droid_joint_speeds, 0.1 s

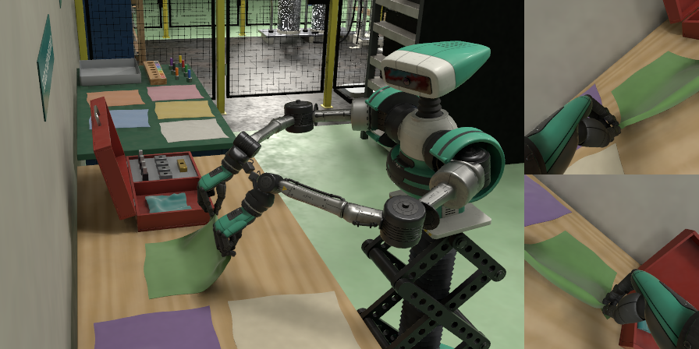R joints 91 31 -82 81 -128 70 -124, 657 -104 111, 1 -1 -100, 100 -3 1, 0, tips 15 36 126, 23 48 125, 6 48 125, -10 43 56, -22 42 51. L joints 86 33 -75 80 52 -69 47, 663 127 109, 0 0 -100, -100 3 0, 0, tips 21 -44 124, 21 -56 127, 5 -35 117, -10 -43 56, -22 -42 51. Torso joints 229. Base. Camera 978 1469 951, -26 -87 -41, -96 28 2

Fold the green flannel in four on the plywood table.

[0.09, 0.24, 0.06, 0.49, 0.02, 0.20, 0.14, 0.99, 0.000, 0.000, 0.000, 0.000, 0.000, 0.000, 0.000, 0.000, 0.000, 0.000, 0.000, 0.000, 0.000, 0.000, 0.000, 0.08, 0.16, 0.07, 0.43, 0.03, -0.35, 0.19, 1.00, 0.000, 0.000, 0.000, 0.000, 0.000, 0.000, 0.000, 0.000, 0.000, 0.000, 0.000, 0.000, 0.000, 0.000, 0.000, 0.000, 0.000, 0.000, 0.00]
